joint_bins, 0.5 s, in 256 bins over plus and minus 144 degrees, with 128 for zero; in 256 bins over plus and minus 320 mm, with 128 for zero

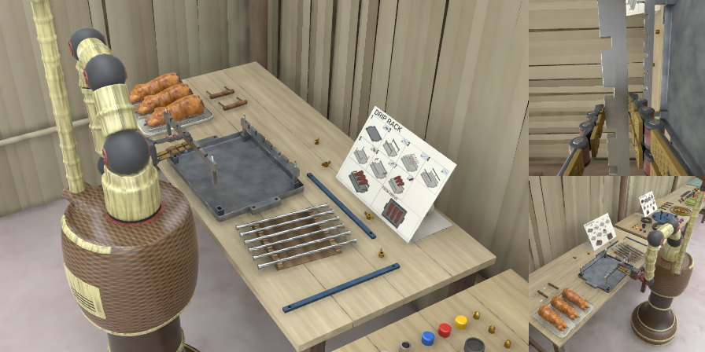R joints -65 40 41 110 84 -92 -79, 431 214 183, 95 -31 2, 1 -2 -100, 29. Torso joints 280. Base. Camera -887 -1300 1462, 61 53 -58, 66 -75 0

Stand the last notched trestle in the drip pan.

128 128 128 128 128 128 128 36 128 120 111 128
